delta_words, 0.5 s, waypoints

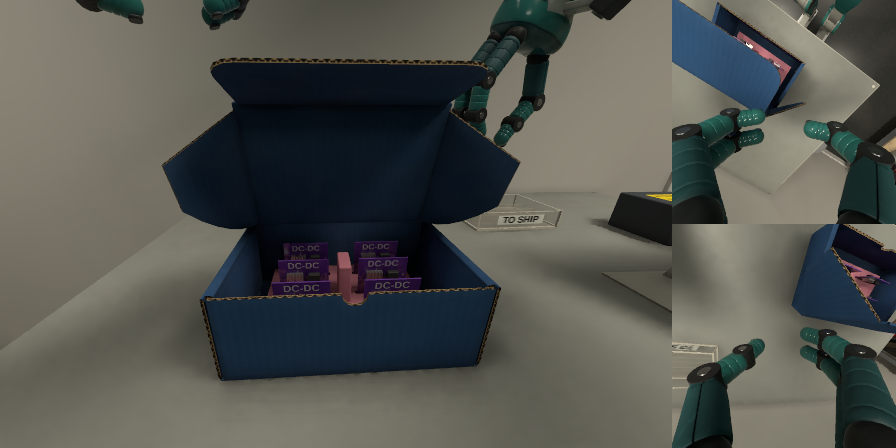R 189 11 344, -22 97 1, -91 -20 -37, 39, tips 0 -30 145, 12 25 146, -12 26 146. L -118 -68 237, 13 99 0, -84 11 -54, 38, tips 0 29 131, 12 -26 131, -12 -28 131. Base. Head 0 22. Camera 1068, 0 37 93, 100 0 0

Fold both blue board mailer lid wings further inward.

R right 4 up 19 near 60 tipaway 9 ccw 13 tipleft 9 close 3t500503500i500500500m500500500 L left 25 down 23 near 8 tipaway 16 cw 32 tipright 6 close 3t500498499i500501500m500502500 B500500500
